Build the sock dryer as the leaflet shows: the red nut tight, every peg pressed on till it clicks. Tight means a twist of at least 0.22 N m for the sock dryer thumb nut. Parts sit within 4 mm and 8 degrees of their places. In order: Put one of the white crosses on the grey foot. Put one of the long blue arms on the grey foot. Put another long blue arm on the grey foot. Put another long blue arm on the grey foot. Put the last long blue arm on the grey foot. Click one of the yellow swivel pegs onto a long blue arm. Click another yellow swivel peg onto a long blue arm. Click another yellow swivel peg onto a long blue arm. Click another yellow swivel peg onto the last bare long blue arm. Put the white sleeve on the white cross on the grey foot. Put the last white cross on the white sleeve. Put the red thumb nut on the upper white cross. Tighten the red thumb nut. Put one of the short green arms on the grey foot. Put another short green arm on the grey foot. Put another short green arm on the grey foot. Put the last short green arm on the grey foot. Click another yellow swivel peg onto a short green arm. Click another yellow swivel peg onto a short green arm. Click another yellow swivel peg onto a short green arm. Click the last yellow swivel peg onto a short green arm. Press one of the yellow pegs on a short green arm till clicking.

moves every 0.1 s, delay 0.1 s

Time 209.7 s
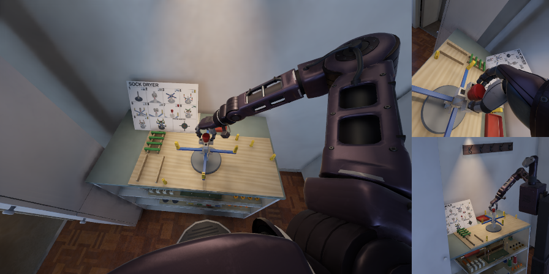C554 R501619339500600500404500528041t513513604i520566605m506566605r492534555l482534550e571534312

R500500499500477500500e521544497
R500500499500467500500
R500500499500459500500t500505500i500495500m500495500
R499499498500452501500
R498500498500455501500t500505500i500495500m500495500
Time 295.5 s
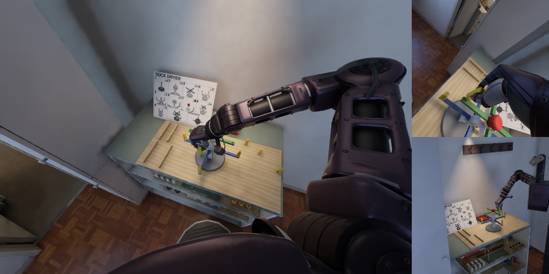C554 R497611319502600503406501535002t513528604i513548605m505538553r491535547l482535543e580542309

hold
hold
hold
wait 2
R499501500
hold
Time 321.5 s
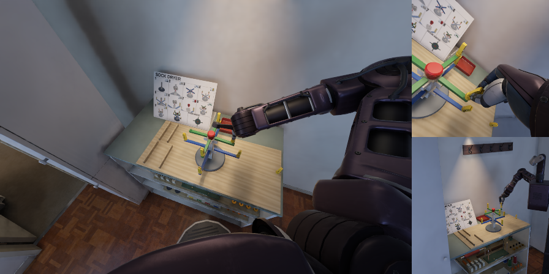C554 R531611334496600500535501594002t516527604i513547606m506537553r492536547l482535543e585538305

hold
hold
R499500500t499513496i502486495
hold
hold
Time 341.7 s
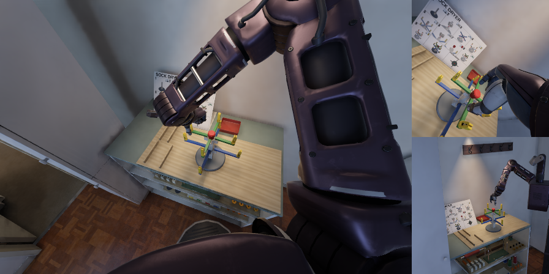C554 R490594331505600503536496593033t513508604i513570606m505537562r492534556l482533550e533510309

hold
hold
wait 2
R498500499
hold
hold
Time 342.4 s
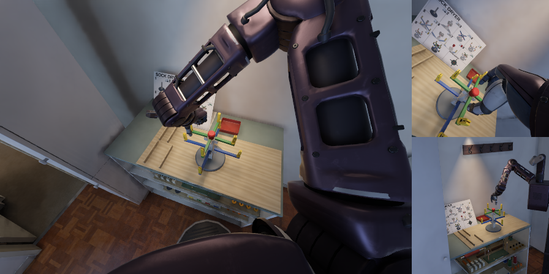C554 R490594331505600502536496593033t513508604i513570606m505537562r492534556l482533550e533510309

hold
R504500499
R510501499500499501500
R521502500500497501500e520495498
R532504501500496502500t500507500i500495500e526490494
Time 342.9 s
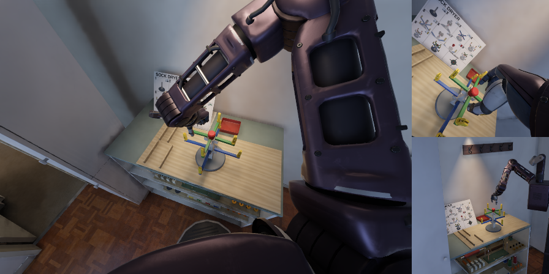C554 R494595331504600502534496594033t513508604i513570606m505537562r492534556l482533550e537509309

R544507502500495502500t500513500i500489500e539492493
R552510502499494503500t500513500i500489500e554502495
R555515502499493503500t500503500i500497500e570519498
R554518502499493502500t500507498i500492498m500500498r500500498l500500499e576532497
R545519502500494502500t500499500i500498500m501500500r499500500l500499500e569539493
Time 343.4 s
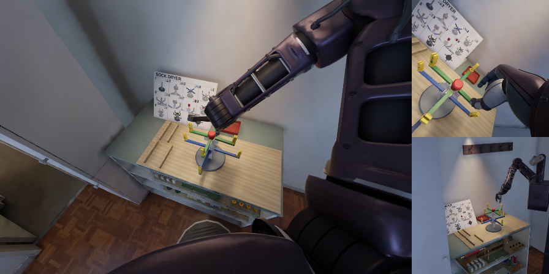C554 R521602333499600501523499597013t513521604i513558605m505537561r492534555l482533550e565514306

R535517501500496502500t500504499i500494499r500500499l500500499e558538489
R522513500500497501500t500500501i500500501m500500501r500500501l500500501e540529489
R513508499t500503500i500497500l500501500e527520491
R505503499t500498500i500501500l500500501e513510495
Rt500499500e505503498
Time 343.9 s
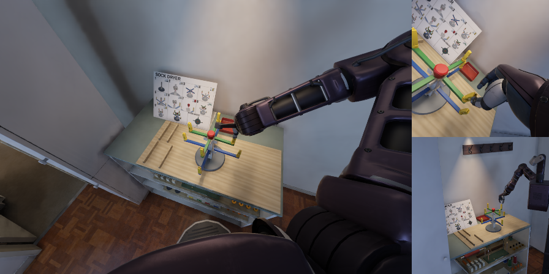C554 R530606333498600501519499598011t513523604i513555605m505536562r492534556l482533550e583526302

R500500500t500499500
hold
hold
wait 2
R498499500
hold
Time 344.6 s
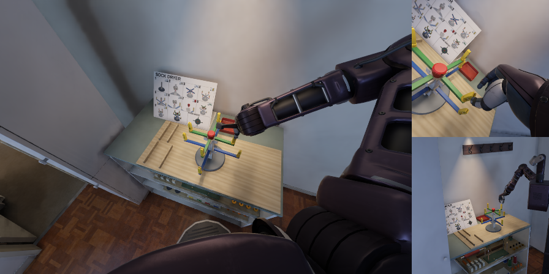C554 R530606333498600501519499598012t513521604i513556605m505537562r492534556l482533550e584526302

hold
hold
R500502499
R500505499e506510500
R500510499500499500500e507517501
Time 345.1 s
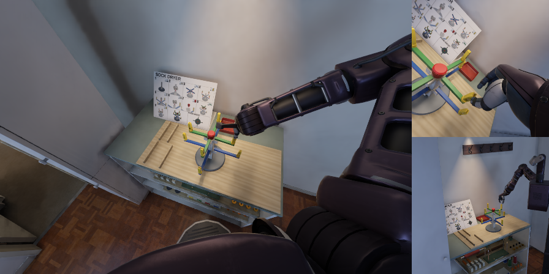C554 R530607333498600501519499598012t513521604i513556605m505537562r492534556l482533550e584528303

R500514499
R500516499
R499515499e503516503
R499511499e505516501
R499507499e505512500
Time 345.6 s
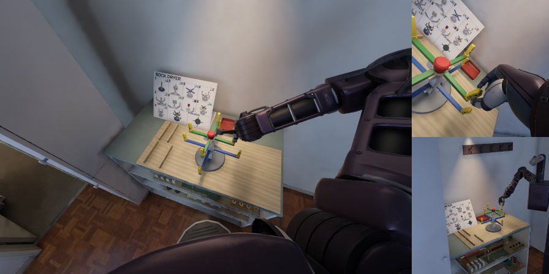C554 R531614333498600501518499598012t513521604i513556605m505537562r492534556l482533550e585535304

hold
hold
hold
Rt500504500i500497500
hold
Rt500504500i500497500
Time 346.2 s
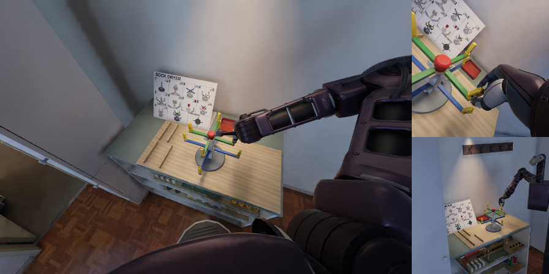C554 R531615333498600501518499598008t513525604i513554605m505537562r492534556l482533550e586537304

Rt500503500i500496500
Rt500503500
Rt500503500i500496500
Rt500503500i500496500
Rt499503500i500496500
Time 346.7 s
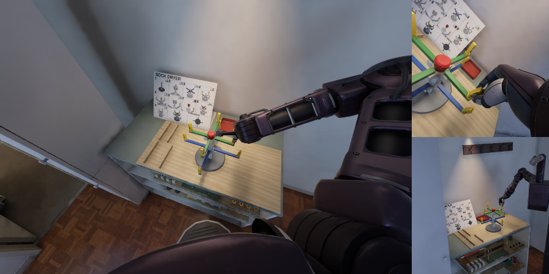C554 R531615333498600501518499598003t513528604i513550605m505537562r492534556l482533550e586537304

Rt500502499i500498499l500500499
Rt501506498i501493497m500500499r500500498l500500498
Rt501511496i502489495m500500497
Ri502490496r500500497l501500498
Rm500500497l501501498
R499500499501501500500m500500497r500500498
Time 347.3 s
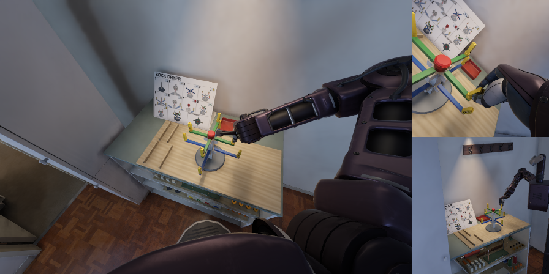C554 R531615333498600501518499598001t513529604i514549605m505537559r492533553l482533548e586537304

R499500499500504500500r500500498l500500498
R499499499500508500500m500500497r500500498l500500498
R499499499500515500500
R499499499500520500500m500500498r500500498l500500498e483497511
R499500499500519500500t502510497m500500498r500500498e481492511
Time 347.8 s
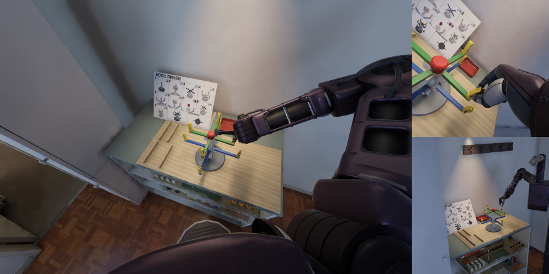C554 R531615333497600502536500593001t512529604i514549605m505537555r492533550l482534545e582537307

R498499499500514500500e484489508
hold
R499499499t504510497m500501499r500501499l500501499
hold
hold
